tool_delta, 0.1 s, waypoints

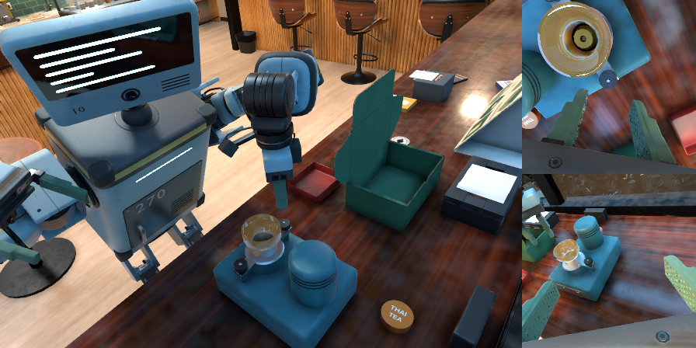R -347 328 365, 89 42 -15, -19 7 -98, 110. L -15 439 516, 0 100 -1, -6 1 100, 44. Base. Camera 650, -7 60 80, 99 12 0

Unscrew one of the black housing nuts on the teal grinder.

R500500500 L500500505500500499500 B500500500
